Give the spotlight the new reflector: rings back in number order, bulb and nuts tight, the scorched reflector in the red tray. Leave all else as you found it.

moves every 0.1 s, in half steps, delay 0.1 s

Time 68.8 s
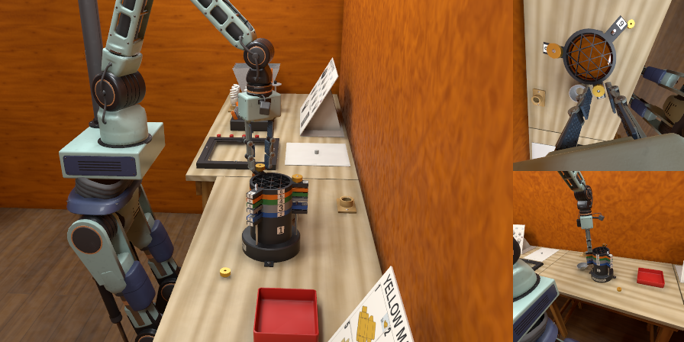C523 R506625557500600500406500467033e440498572

hold
hold
hold
R500500500500490500500
R500500500500450500500
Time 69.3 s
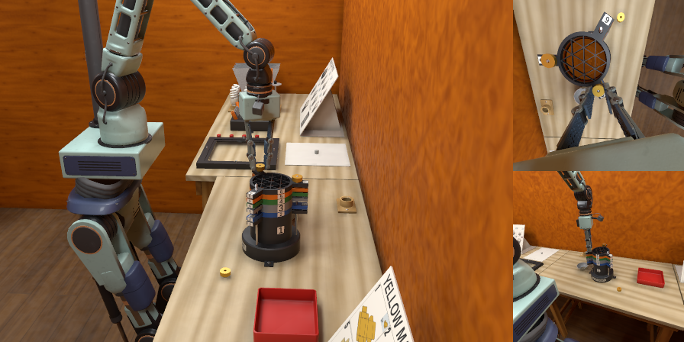C523 R506625557499600500403499477024e440498573

R500498500500408500500
R500498500500388500500e494502480
R500498500500384500500
R500498500500384500500
R502498501500384500500
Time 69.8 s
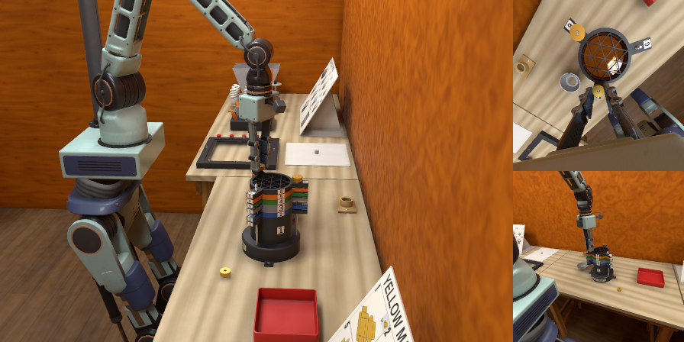C523 R506625557499600500448500415024e439498569

R502498501500382500500
R502496501500382500500
R502496501500384500500
R502496501500384500500e494504475
R502496501500384500500
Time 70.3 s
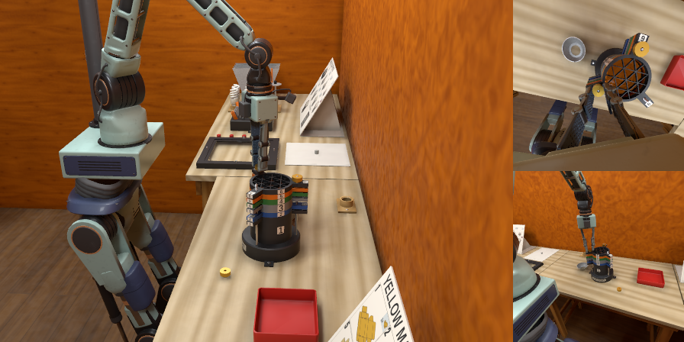C523 R506625557499600500552500414024e438499565

R501496503500382500500
R501494503500384500500
R501494503500382500500
R501494503500386500500e491510467
R499494502500382500500
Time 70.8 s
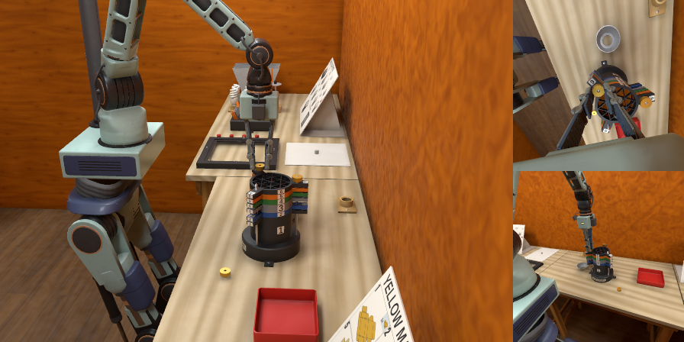C523 R506625557500600500600501506024e436500558

R499494502502384501500
R499494502500392500500
R500500500500432500500
hold
hold
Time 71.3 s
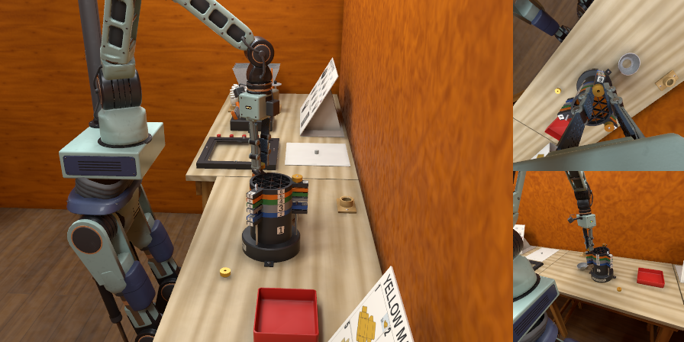C523 R506624557500600499553500585024e434503550

R500500500
R500498500
R500486500
R500472500
R498454495500504500500
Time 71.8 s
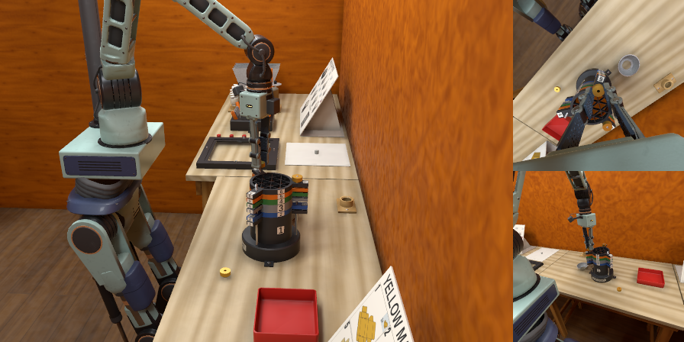C523 R506622557500600500553500585024e434503550

R496440485501512503500
R494436460501536503500
R492444437500560500500
R487464419500576500500
R487484410500586500500
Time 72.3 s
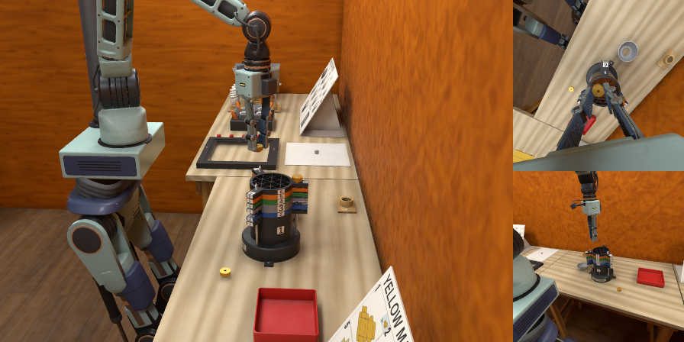C523 R504607547500600500577500564024e427499556

R488504408500590500500
R488520413499588502500
R488536417497586501500e512516464
R489548420498588499500
R489558429498588499500
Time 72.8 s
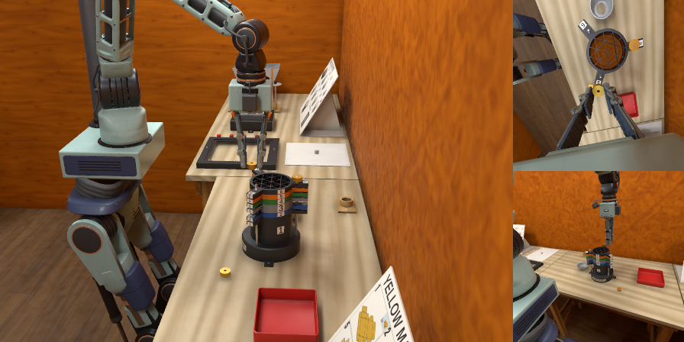C523 R501612523499600501599501486024e428501551

R490568436498588499500
R492574446498588499500
R494578455498588499500
R495582463497588501500
R495586469500588500500
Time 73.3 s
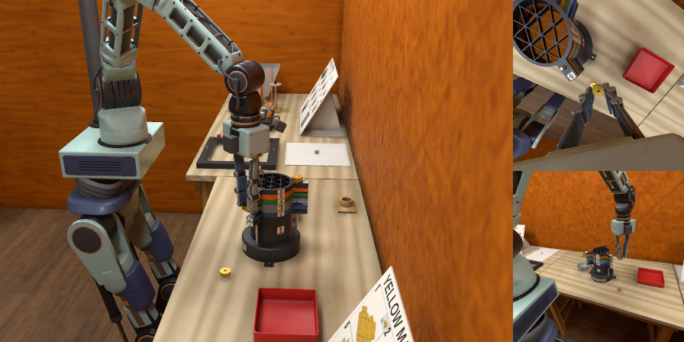C523 R498631508499600501555501417024e435508542

R497588474498588499500
R497588479498586499500
R498590486498588499500
R499594488498586499500
R499588493500564500500
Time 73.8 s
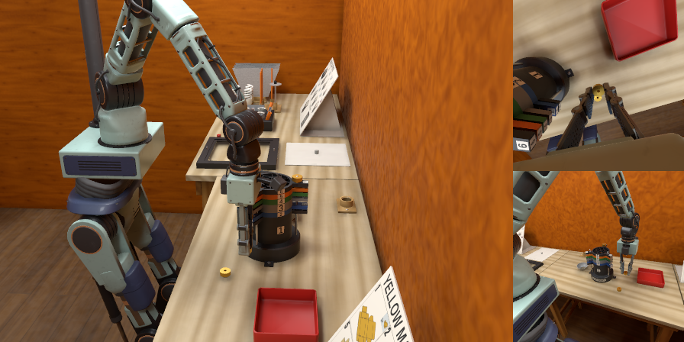C523 R497656502499600500476500403024e448518535

R499582497500544500500e537548478
R501560498498522499500
R500538500
R499522502
R500514500500500500500
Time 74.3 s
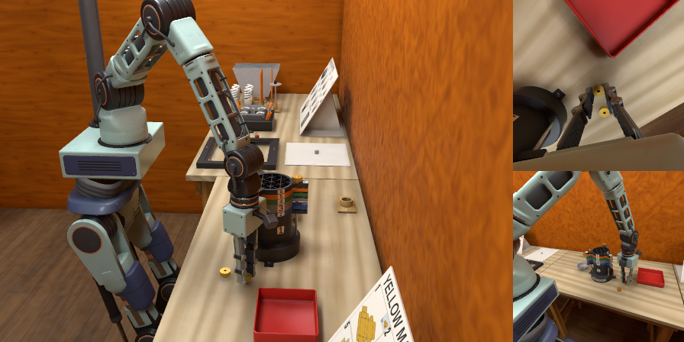C523 R497673501499600500450500413024e458529530

R500508500
hold
hold
R500502500500500500520
R500500500
hold
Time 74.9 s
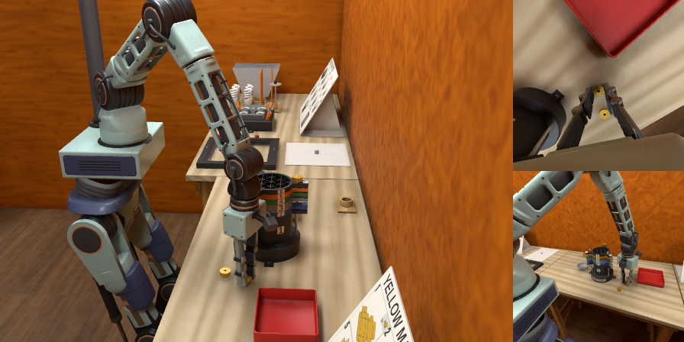C523 R497674501499600500450500413024e458531530

hold
hold
hold
hold
R500488500
R500472500
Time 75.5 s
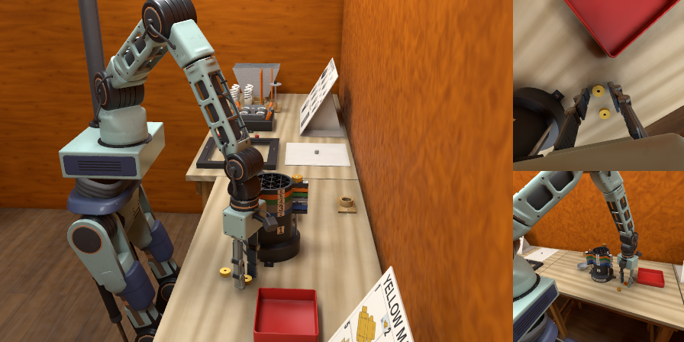C523 R497674501499600500450500413044e458531530

R499448502500506500500
R501428503500518500500
R505410504500540500500
R507400508500562500500
R511396514502576501500
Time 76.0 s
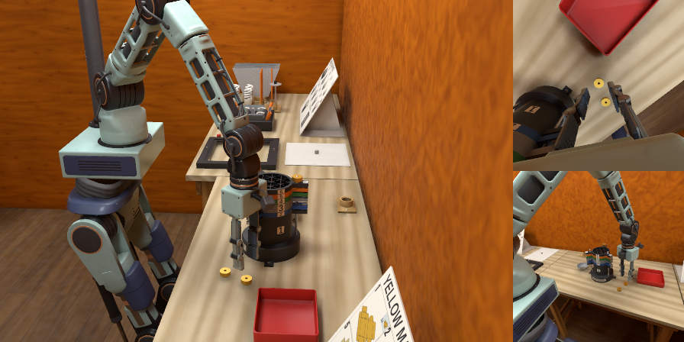C523 R497659501500600500438499422044e454520537

R514400518502578501500
R520400523500580500500
R525406532499580502500
R531412539501578503500
R536416546502578501500
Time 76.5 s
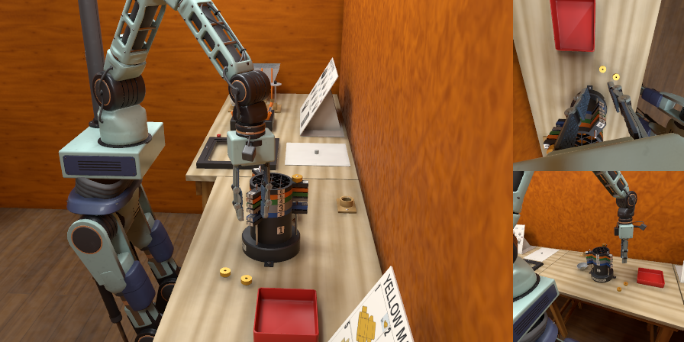C523 R502631507500600499401500484044e450508555

R542422553500580500500
R547432560500580500500e497488540
R556446568500582500500
R559464572500580500500
R563484578500580500500
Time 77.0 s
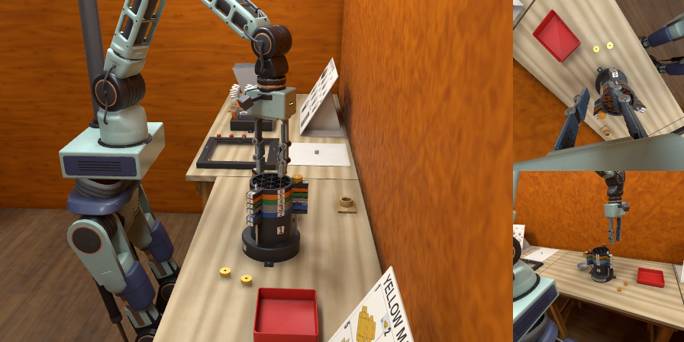C523 R514611522499600499417500555044e449503568

R560506579500578500500
R550532563500564500500
R536548546501544498500
R520544523501524498500
R507532510500510500500
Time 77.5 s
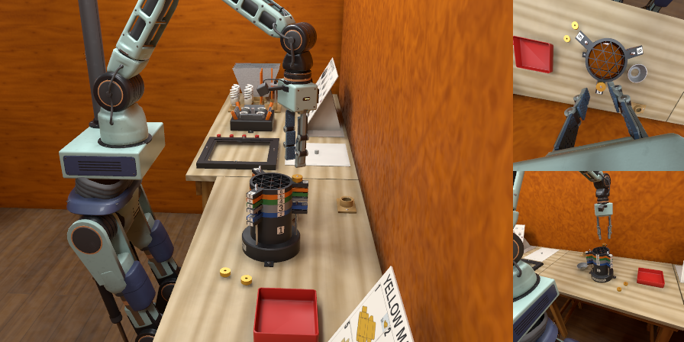C523 R528615540499600499464501593044e458506576

R501518503
hold
hold
hold
hold
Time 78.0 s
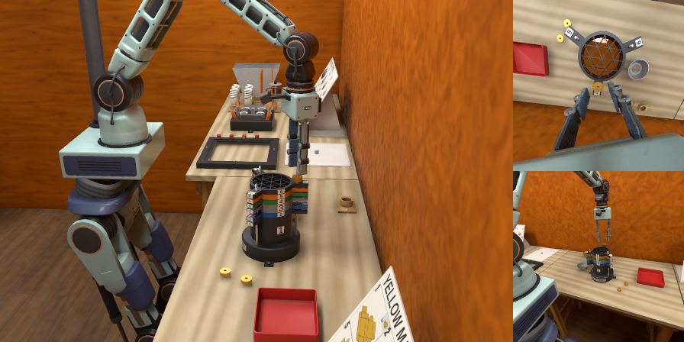C523 R529619541499600499468501595044e460508576

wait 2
R500512500
R500526500503500499500
R500532500
R501528498500500500500
R500516500
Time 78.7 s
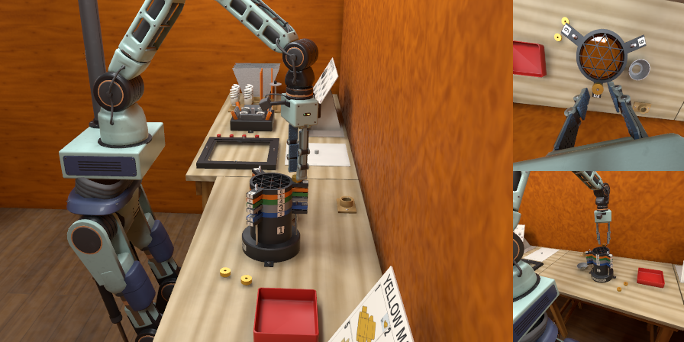C523 R529624541499600500468500595044e462509575

R500506500
hold
R500500500500500500470
hold
hold
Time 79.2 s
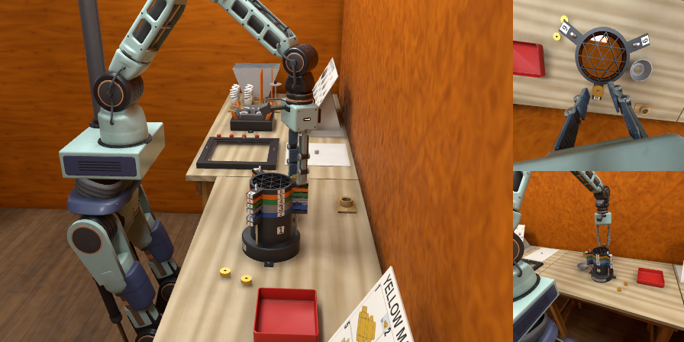C523 R529626541499600500468500595042e463510575

hold
hold
hold
hold
hold
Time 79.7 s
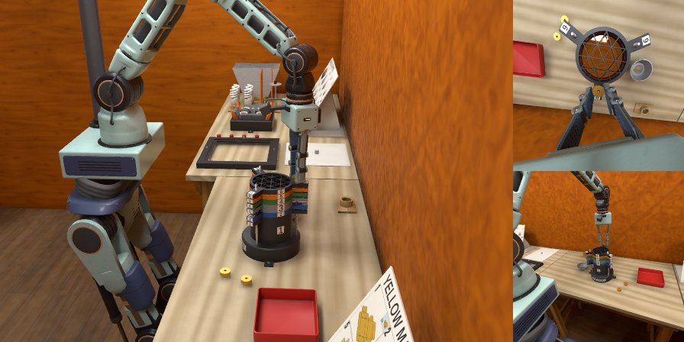C523 R529626541499600500468500595024e463510575

R499498502500452500500
R499498502500402500500
R499498502500380500500
R499498502502380501500
R499498502502378501500e489498466
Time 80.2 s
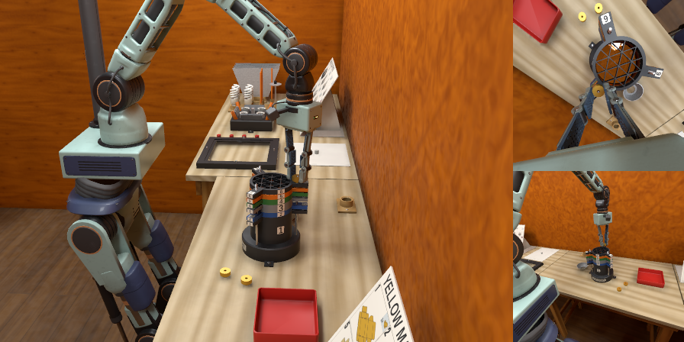C523 R529626541499600499416500554024e461509572

R499498502502380501500
R499498502502380501500
R499498502502378501500
R502498501502380501500
R502498501500382500500
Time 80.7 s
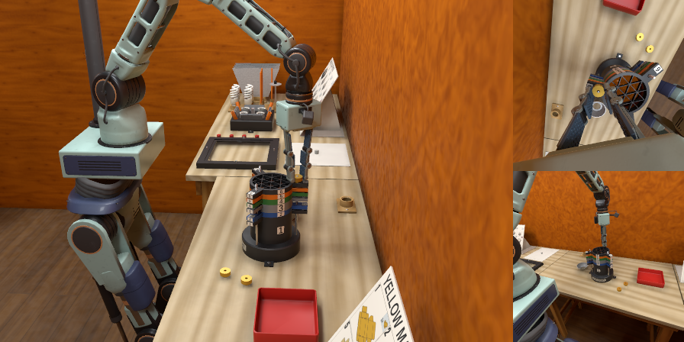C523 R529626541499600500415499447024e459509564

R501498503500382500500e488506468
R501498503500380500500
R501498503500380500500
R501498503500382500500
R501498503500378500500
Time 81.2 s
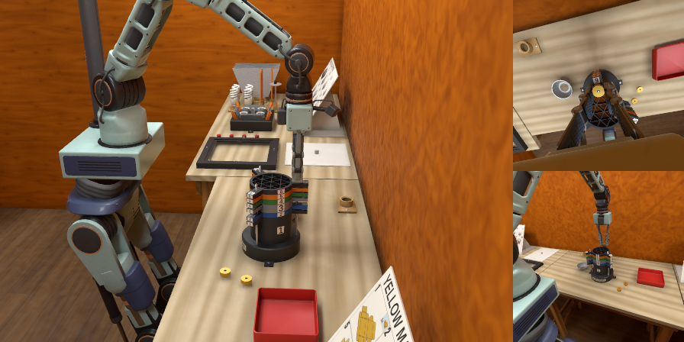C523 R529626541499600500510500400024e456510556

R501498503500382500500
R501498503500382500500
R501498503502380501500e490514460
R501498503502380501500
R501498503502382501500
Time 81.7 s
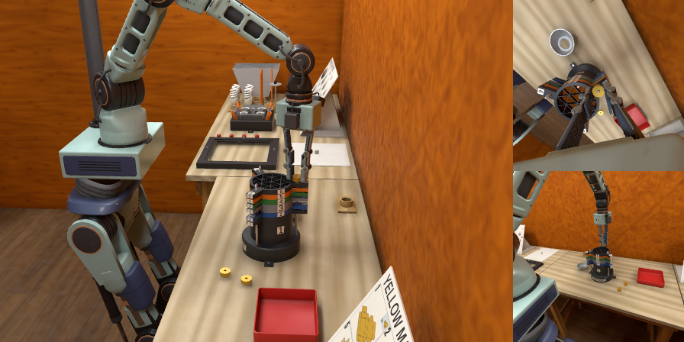C523 R529626541499600500594500466024e453513548

R501498503502382501500
R501496503502380501500
R501496503500382500500e491524458
R501496503500390500500
R501496503502430501500
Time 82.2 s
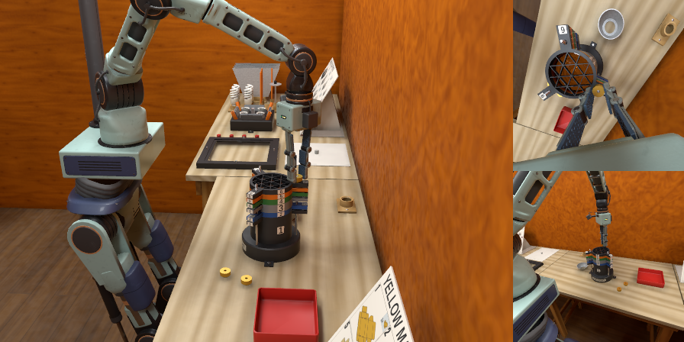C523 R529626541499600499573501568024e450517538

hold
hold
R501496503500500500500
hold
hold
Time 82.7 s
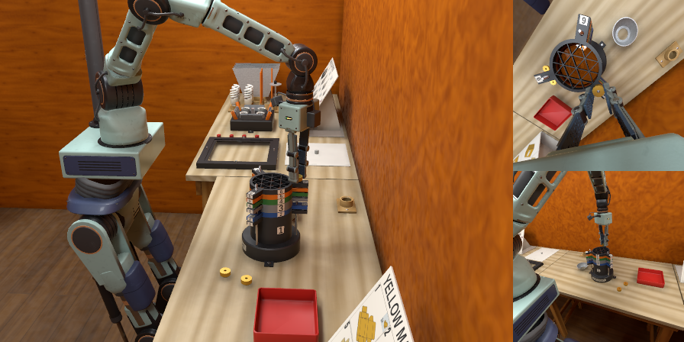C523 R529626541499600500557501582024e450520535

hold
R501498503500502500510
R501498503501510498500
R499500502500548500500
R498502499500590500500
R500502500500608500500
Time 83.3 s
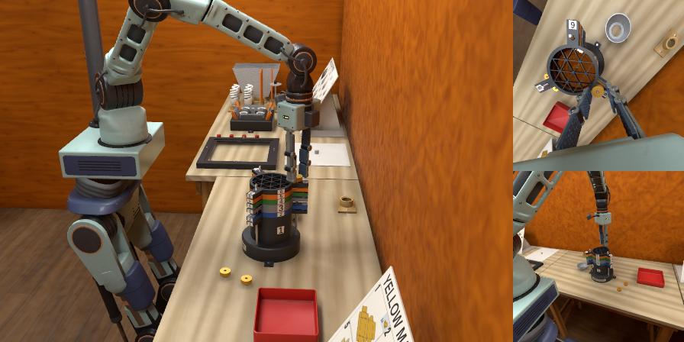C523 R529626541499600500575501566034e450518536

R500500500500614500500
R500500500500614500500
R500500500500612500500
R498500499500614500500
R500500500500614500500
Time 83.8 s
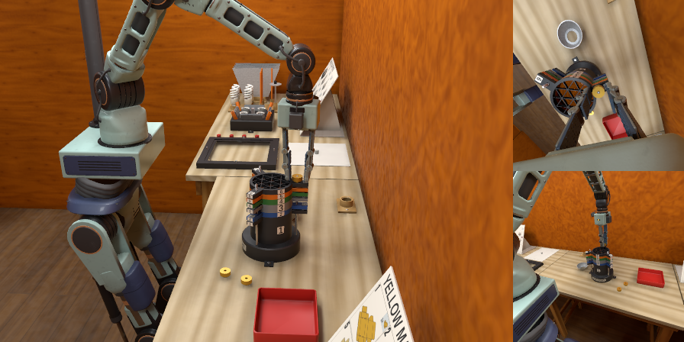C523 R529626541500600500595500468034e453513546

R500500500500614500500e508492526
R500500500500612500500
R498500499500610500500
R500500500500610500500
R500500500500614500500
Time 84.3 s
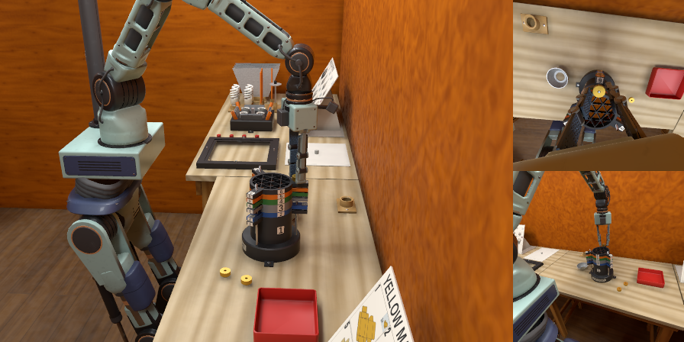C523 R529626541500600500519500402034e455511554

R500500500500614500500
R500500500500614500500
R500500500500614500500
R500500500500612500500
R500500500500614500500e509498519
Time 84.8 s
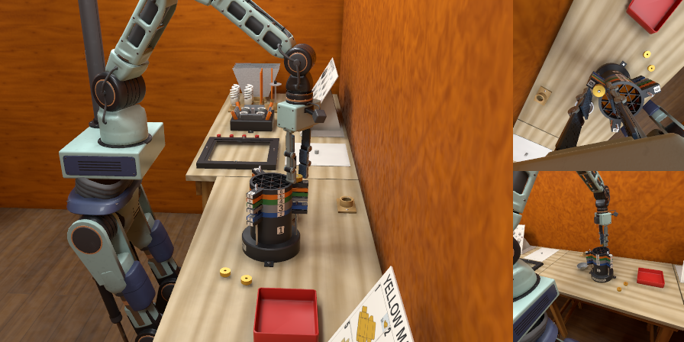C523 R529626541499600500423499436034e458509562

R500500500500612500500
R499500497500610500500
R500500500500614500500
R500500500500612500500
R500500500500614500500
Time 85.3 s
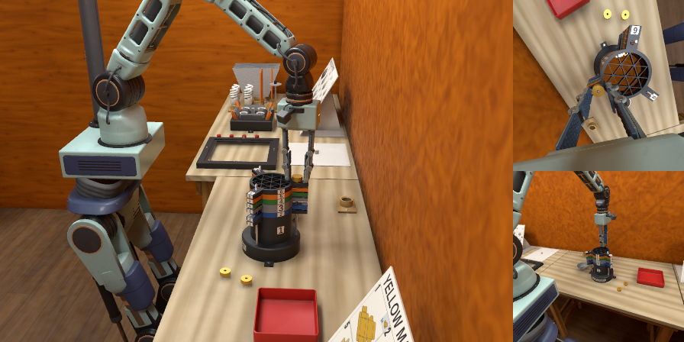C523 R529626541500600500406500535034e460509568

R500500500499614502500
R500500500499614502500
R500500500500606500480
R500500500500564500500
R500498500500516500500
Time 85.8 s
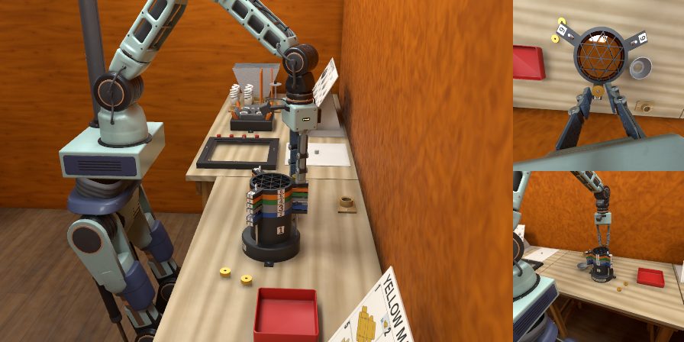C523 R529626541499600500479500598030e463510576

R499498502500456500500e492496485
R499498502500410500500
R499498502500388500500
R499498502500386500500
R499498502500386500500
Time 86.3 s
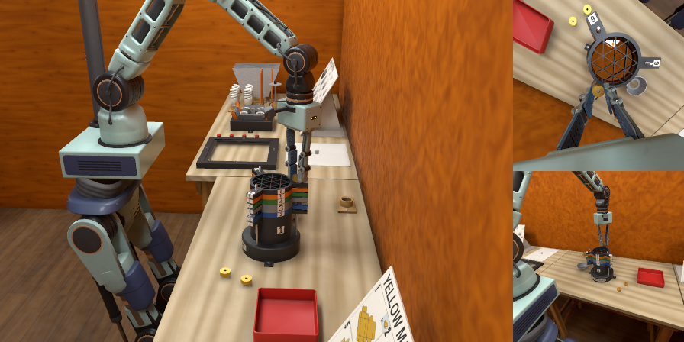C523 R529626541499600500426500567024e462509572

R499498502500388500500
R499498502502386501500
R499498502502386501500e487502467
R499498502502388501500
R500498500502386501500
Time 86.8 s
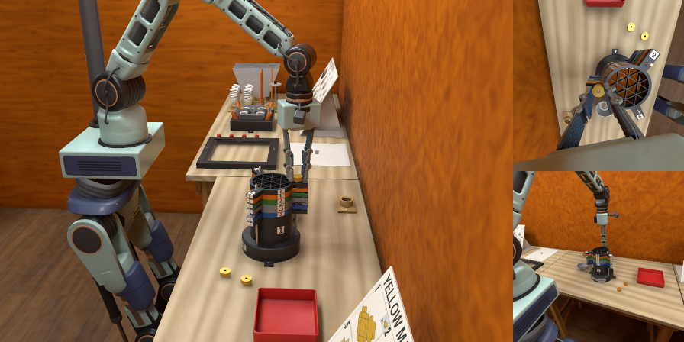C523 R529626541499600499405499468024e459509566

R500498500502388501500
R501498503500386500500
R501498503500388500500
R501498503500386500500
R501498503500386500500
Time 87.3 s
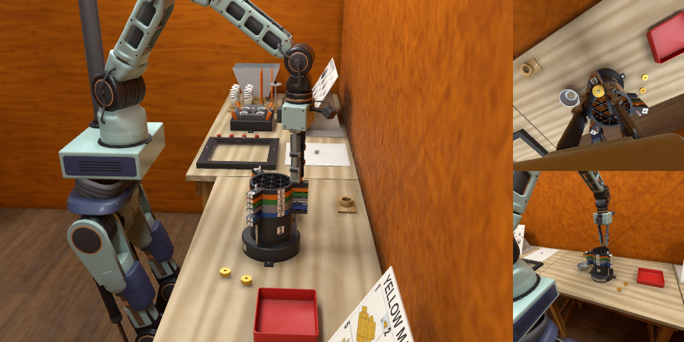C523 R529626541499600499481499402024e456510559

R501498503500390500500e489508466
R501498503500388500500
R501496503500388500500
R501496503500386500500
R501496503502386501500
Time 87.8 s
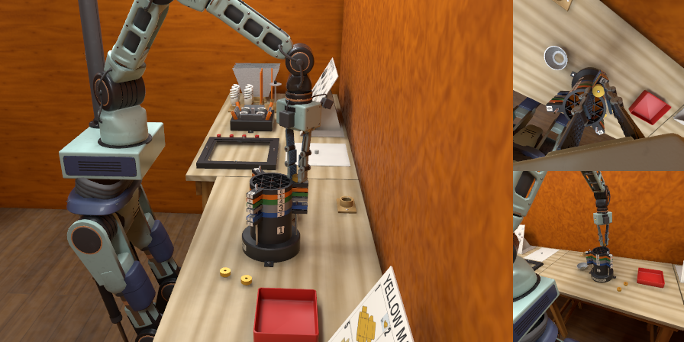C523 R529626541500600499576500435024e454512551

R501496503502388501500
R501496503500386500500
R501496503500386500500e492518461
R501496503500386500500
R501496503502388501500
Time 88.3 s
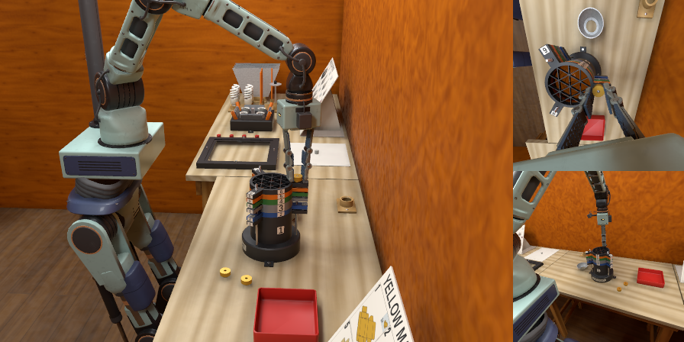C523 R529626541500600499594501534024e451515542

R501496503502394501500
R501496503500436500500
R501496503500476500500
hold
hold
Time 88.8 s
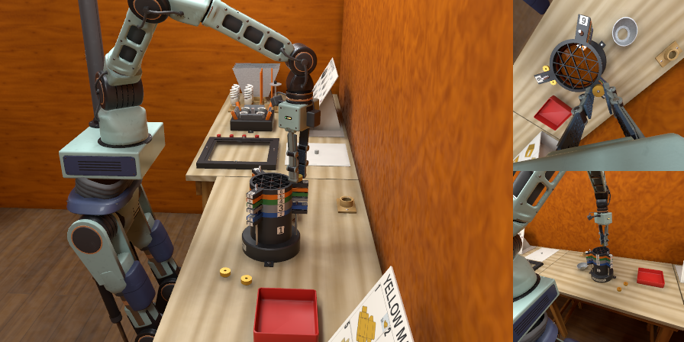C523 R529626541499600500557501582024e450519535

R501496503500502500510
R501498503500508500500
R501498503500548500500
R498502499500590500500
R498502499500610500500
